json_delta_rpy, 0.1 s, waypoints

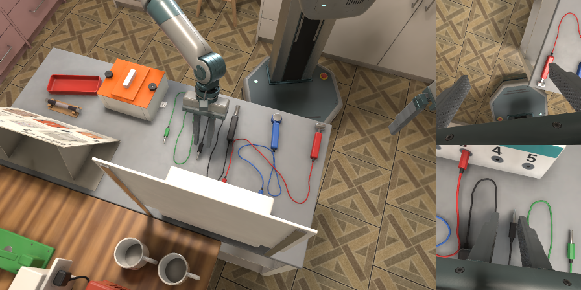R 566 -528 86, 40 -14 -91, -34 -94 -1, 30. L 688 2 331, 0 0 -100, 0 -100 0, 128. Base. Camera 999 -513 995, -42 3 -91, 9 100 -1

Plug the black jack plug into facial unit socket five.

{"right": {"position": {"x": -13.2, "y": -10.3, "z": -14.6}, "rotation": {"roll": 0.0, "pitch": 0.1, "yaw": 0.9}}, "left": {"position": {"x": 0.9, "y": -0.1, "z": -0.5}, "rotation": {"roll": 0.0, "pitch": -0.1, "yaw": 0.0}}, "base": {"forward": -0.1, "left": -0.2, "turn_left": 0.0}}
